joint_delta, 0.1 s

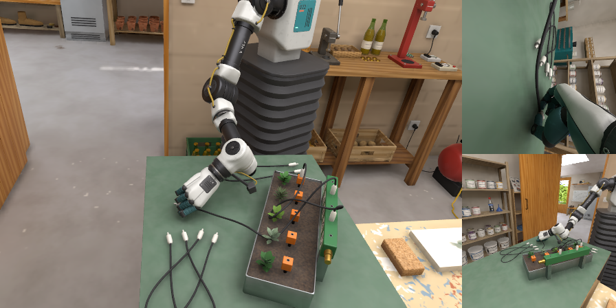R joints 10 31 63 -24 -74 40, 335 -633 0, -53 -40 -75, 60 -80 0, 2, tips 18 35 104, 18 60 105, 7 43 70, -10 40 62, -21 40 55. Torso joints 436. Base. Camera 1024 -1020 701, -66 52 -54, 57 82 9

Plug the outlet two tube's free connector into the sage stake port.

R500500498501501499498t502517492i503484492m500500497r500500497l500501499 B500500500
